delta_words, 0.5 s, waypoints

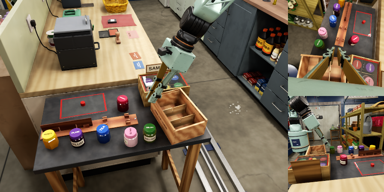R 38 603 714, -43 89 -16, -33 1 94, 13. Base. Camera 740, 0 64 76, 100 0 0

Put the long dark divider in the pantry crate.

R left 191 down 21 near 37 cw 4 tipleft 1 open 3 B500500500
